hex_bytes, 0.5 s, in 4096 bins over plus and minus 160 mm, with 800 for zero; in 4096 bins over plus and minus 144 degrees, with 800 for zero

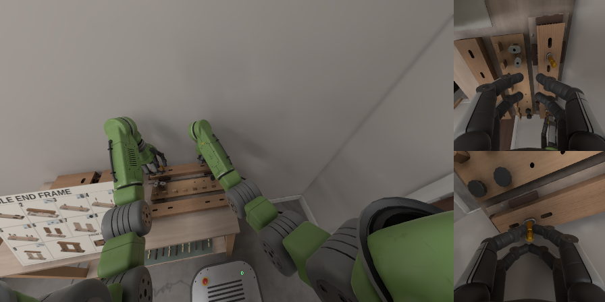R -98 648 512, 3 98 20, -99 0 15, 5, tips 18 -9 145, 18 11 145, -18 4 143, -18 -6 144. L -314 591 407, 21 98 1, -4 0 100, 19, tips 19 18 146, 18 -18 146, -18 -18 146, -18 18 146. Base. Camera 1588, 0 75 66, 100 0 0

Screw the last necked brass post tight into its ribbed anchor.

8557467F18AA801B40FFF7F27E580F80080E80D80081A81A8007E681A8057FE800800800800D88800800800800800800800800800800800800800800800
